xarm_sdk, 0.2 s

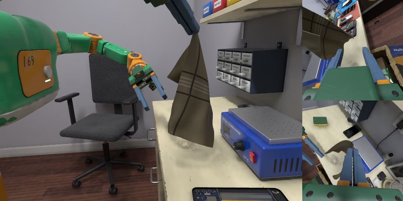R 463 -4 1047, 56 53 -64, 77 -61 17, 2. L 381 94 869, 25 -88 -41, -86 0 -51, 47. Camera 362 -443 1017, 2 96 -26, 100 -3 -6
right.set_servo_cartesian([463.1, -3.5, 1047.5, 165.3, -48.4, 62.6])
right.set_gripper_position(19)
left.set_servo_cartesian([380.9, 93.6, 868.9, -128.7, -48.8, -133.0])
left.set_gripper_position(499)

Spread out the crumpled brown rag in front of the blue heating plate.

right.set_servo_cartesian([463.0, -3.7, 1047.5, 165.4, -48.5, 62.6])
right.set_gripper_position(0)
left.set_servo_cartesian([381.8, 86.6, 863.9, -145.6, -64.0, -112.7])
